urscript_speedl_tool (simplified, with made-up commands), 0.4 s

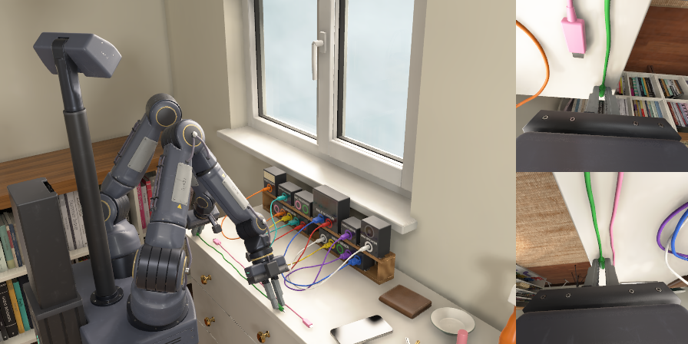R 20 911 1231, 30 83 -46, 84 0 54, 10. L -250 912 1655, -29 84 46, -85 0 -53, 10. Base. Camera 927, -2 39 92, 100 4 0

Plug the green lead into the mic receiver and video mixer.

right: speedl(in_tool([-0.019, -0.006, -0.050, -0.02, 0.01, -0.01]), a=5)
right: rq_move(255)
left: speedl(in_tool([-0.017, 0.001, -0.042, 0.00, 0.00, 0.00]), a=5)
left: rq_move(255)
set_base([0.000, 0.000, 0.000])
